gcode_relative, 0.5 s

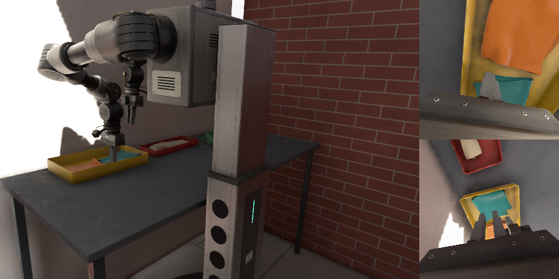R 505 -46 181, 1 10 -99, -100 4 0, 16. L 450 89 38, 0 0 -100, 100 -5 0, 0. Base. Camera -574 786 448, 58 -78 -25, -79 -61 4

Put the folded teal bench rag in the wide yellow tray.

T1 G91 G1 X0.3 Y0.0 Z-0.1
T2 G91 G1 X7.9 Y28.4 Z69.8 A-3.0 B0.0 C0.0 S12.0
